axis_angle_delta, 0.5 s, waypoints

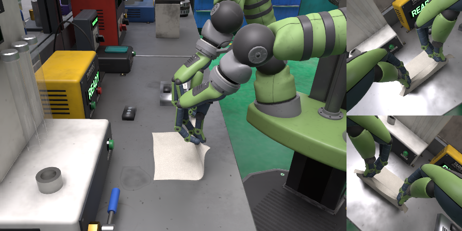R 567 -181 92, -5 11 -99, 86 -49 -10, 0, tips 15 33 146, 23 41 144, 6 44 144. L 644 -92 92, -11 4 -99, -59 80 10, 0, tips 15 -37 146, 23 -45 144, 6 -49 144. Camera 1117 272 503, -62 -59 -51, -70 72 2

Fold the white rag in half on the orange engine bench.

right position: 5.1 -5.0 -3.9; rotation: 0.41 0.69 0.59 2.6; gripper: 0.0; thumb: 0.1 1.3 -0.1; index: -0.3 -0.7 -0.4; middle: 0.0 -0.5 -0.2
left position: 5.0 -4.7 -3.8; rotation: 0.58 0.52 0.63 2.5; thumb: 0.1 -1.2 -0.2; index: -0.2 0.7 -0.4; middle: 0.0 0.5 -0.2
